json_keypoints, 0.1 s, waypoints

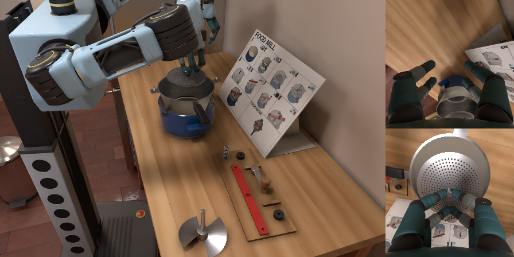R 395 61 215, 0 -1 -100, -40 91 0, 5, tips 18 -11 131, 19 10 130, -19 5 128, -19 -5 128. L 461 288 234, 0 0 -100, 88 -48 0, 52, tips 19 34 131, 19 -34 131, -19 -34 131, -19 34 131. Base. Camera 319 -849 680, 7 79 -61, 100 -9 0
{"right": {"points": [395.0, 61.6, 335.0, 400.2, 49.4, 215.0, 389.9, 72.6, 214.9], "thumb": [18.2, -11.2, 130.6], "index": [18.6, 10.5, 130.1], "middle": [-18.6, 5.3, 128.3], "ring": [-18.6, -5.3, 128.3]}, "left": {"points": [461.8, 287.9, 354.3, 493.0, 270.9, 234.2, 429.9, 305.1, 234.4], "thumb": [18.8, 34.2, 131.1], "index": [18.6, -33.8, 130.7], "middle": [-18.6, -34.2, 130.9], "ring": [-18.6, 33.7, 131.1]}, "base": [0.0, 0.0, 0.000]}

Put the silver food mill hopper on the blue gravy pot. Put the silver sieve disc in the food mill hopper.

{"right": {"points": [393.2, 60.1, 265.1, 397.6, 51.1, 145.1, 389.4, 69.3, 145.1], "thumb": [18.8, 3.9, 123.6], "index": [19.6, -13.6, 117.1], "middle": [-18.6, -11.7, 118.3], "ring": [-18.6, 11.7, 118.3]}, "left": {"points": [461.8, 287.8, 354.4, 493.2, 270.7, 234.3, 429.7, 305.1, 234.5], "thumb": [18.8, 34.7, 130.5], "index": [18.6, -34.1, 130.8], "middle": [-18.6, -34.5, 130.9], "ring": [-18.6, 34.0, 131.2]}, "base": [0.7, -0.1, 0.000]}
